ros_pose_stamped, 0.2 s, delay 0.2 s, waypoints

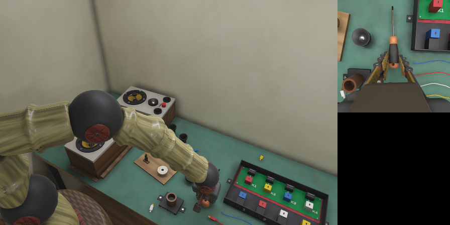R 499 -274 36, 32 6 -95, 20 -98 0, 32. Base. Camera -30 -477 954, 61 45 -65, 59 -81 0
pose: {position: {x: 0.4994, y: -0.2743, z: 0.0361}, orientation: {x: -0.982, y: -0.099, z: -0.163, w: 0.015}}
gripper: {position: 0.0317}
base: {forward: 0.0000, left: 0.0000, turn_left: 0.000}

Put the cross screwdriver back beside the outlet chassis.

pose: {position: {x: 0.4993, y: -0.2739, z: 0.0333}, orientation: {x: -0.981, y: -0.099, z: -0.164, w: 0.015}}
gripper: {position: 0.0000}
base: {forward: -0.0001, left: -0.0001, turn_left: 0.000}
